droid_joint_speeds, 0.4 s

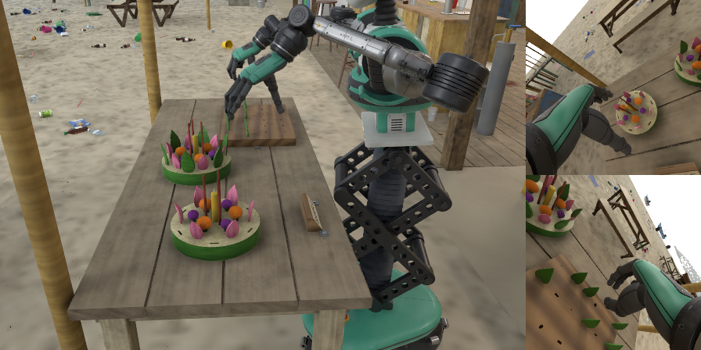R joints 107 72 -97 122 63 -59 29, 511 -235 186, 17 -18 -97, 90 43 7, 23, tips 14 28 124, 24 66 125, 6 66 125, -10 41 66, -21 39 59. L joints 83 113 -52 136 86 -78 47, 349 400 281, -1 0 -100, -94 -34 0, 96, tips 15 12 123, 21 -106 124, 4 -106 125, -13 -107 122, -28 -104 102. Torso joints 258. Base. Camera 186 1368 612, 13 -88 -45, -99 -15 0

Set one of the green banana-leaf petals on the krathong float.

[-0.01, -0.44, 0.02, -0.48, 0.04, -0.33, 0.17, 0.76, 0.000, 0.000, 0.000, 0.000, 0.000, 0.000, 0.000, 0.000, 0.000, 0.000, 0.000, 0.000, 0.000, 0.000, 0.000, 0.00, -0.01, 0.00, 0.00, 0.00, 0.00, 0.00, 0.00, 0.000, 0.000, 0.000, 0.000, 0.000, 0.000, 0.000, 0.000, 0.000, 0.000, 0.000, 0.000, 0.000, 0.000, 0.000, 0.000, 0.000, 0.000, 0.000]
